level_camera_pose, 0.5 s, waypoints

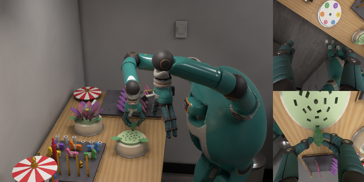R -33 1048 1721, 0 98 20, -99 -3 14, 24, tips 0 -22 145, 12 19 146, -12 17 146. L 79 708 1163, 1 100 -1, -36 1 93, 126, tips 0 75 145, 12 -74 147, -12 -74 147. Base. Camera 1148, -1 45 89, 100 2 0
R492762680500598520401497514024t500500500i500500500m500500500 L520677541501600499464501593126t500500500i500500500m500500500 B500500500

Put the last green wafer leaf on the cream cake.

R492764680501598520401498514009t500503499i500497499m500498499
